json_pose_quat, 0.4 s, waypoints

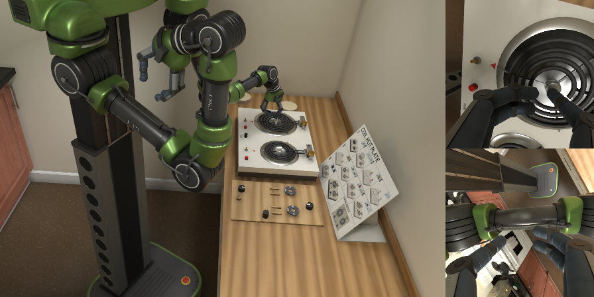R 303 -214 1598, -47 -1 -88, 88 0 -47, 40, tips 0 -29 145, 12 28 146, -12 28 146. L 211 730 980, -13 -11 -98, 75 64 -17, 19, tips 0 50 145, 12 14 124, -12 14 124. Base. Camera 830 -824 2049, -38 69 -62, 85 52 6
{"right": {"position": [0.303, -0.214, 1.598], "rotation": [0.167, -0.686, -0.686, 0.175], "gripper": 0.040, "thumb": [0.000, -0.029, 0.145], "index": [0.012, 0.028, 0.146], "middle": [-0.012, 0.028, 0.146]}, "left": {"position": [0.211, 0.730, 0.980], "rotation": [0.036, -0.415, -0.906, 0.080], "gripper": 0.019, "thumb": [0.000, 0.050, 0.145], "index": [0.012, 0.014, 0.124], "middle": [-0.012, 0.014, 0.124]}, "base": [0.000, 0.000, 0.000]}

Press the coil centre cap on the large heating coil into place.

{"right": {"position": [0.302, -0.215, 1.597]}, "left": {"position": [0.208, 0.725, 0.946], "rotation": [0.038, -0.415, -0.905, 0.082], "thumb": [0.000, 0.051, 0.145]}}
